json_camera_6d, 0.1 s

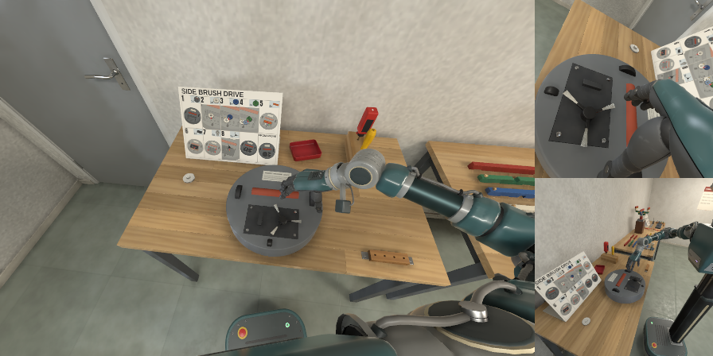R 100 72 616, -7 62 78, -91 -37 21, 96, tips 15 -12 123, 21 106 124, 4 106 125, -13 107 122, -28 104 102. Base. Camera 1493, 0 -59 -81
{"arm": {"position": [0.100, 0.072, 0.616], "rotation": [-0.418, 0.694, -0.587, -0.906, -0.365, 0.213], "gripper": 0.096, "thumb": [0.015, -0.012, 0.123], "index": [0.021, 0.106, 0.124], "middle": [0.004, 0.106, 0.125], "ring": [-0.013, 0.107, 0.122], "little": [-0.028, 0.104, 0.102]}, "base": [0.000, 0.000, 0.000]}

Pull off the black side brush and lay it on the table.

{"arm": {"position": [0.119, 0.082, 0.624], "rotation": [-0.391, 0.735, -0.555, -0.920, -0.329, 0.213], "gripper": 0.096, "thumb": [0.015, -0.012, 0.123], "index": [0.021, 0.106, 0.124], "middle": [0.004, 0.106, 0.125], "ring": [-0.013, 0.107, 0.122], "little": [-0.028, 0.104, 0.102]}, "base": [0.000, 0.000, 0.000]}
